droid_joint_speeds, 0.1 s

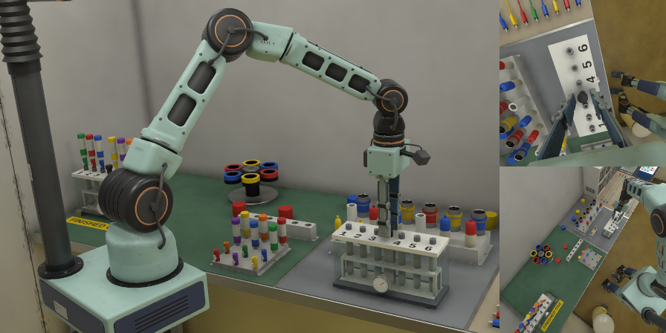R joints 0 37 -34 91 23 60 34, 517 -213 1022, -1 0 -100, -96 -27 1, 35. Torso joints 408. Base. Camera -589 -1055 1640, 62 72 -32, 74 -67 -7

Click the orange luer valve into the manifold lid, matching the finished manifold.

[-0.02, -0.07, -0.03, -0.05, -0.04, 0.11, 0.03, 0.74, -0.001, 0.000, 0.000, 0.00]
